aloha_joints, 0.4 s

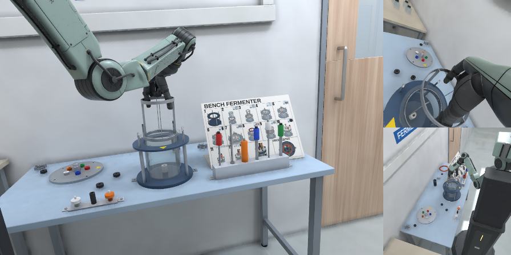R joints -41 23 90 45 -107 -73, 368 438 304, -6 7 -100, -64 76 10, 56, tips 10 -1 149, 29 96 153, 8 53 90, -13 49 80. Torso joints 825. Base. Camera 340 -532 439, 15 96 -24, 98 -18 -8
[-0.708, 0.401, 1.578, 0.786, -1.864, -1.283, 0.49, 0.010, -0.001, 0.149, 0.029, 0.096, 0.153, 0.008, 0.053, 0.090, -0.013, 0.049, 0.080, 0.825, 0.000, 0.000, 0.000]

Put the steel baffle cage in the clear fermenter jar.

[-0.724, 0.397, 1.568, 0.761, -1.848, -1.290, 0.74, 0.007, -0.021, 0.143, 0.031, 0.114, 0.151, 0.008, 0.053, 0.089, -0.013, 0.048, 0.080, 0.825, 0.000, 0.000, 0.000]
